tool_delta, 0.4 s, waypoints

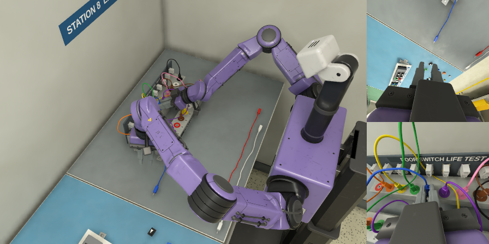R -96 1066 1003, -82 55 15, 17 -1 98, 11. L -127 917 611, -8 98 -16, 100 7 -7, 21. Base. Camera 1149, 0 76 65, 100 0 0

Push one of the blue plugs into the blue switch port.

R503500499501499500489 L500500500 B500500500
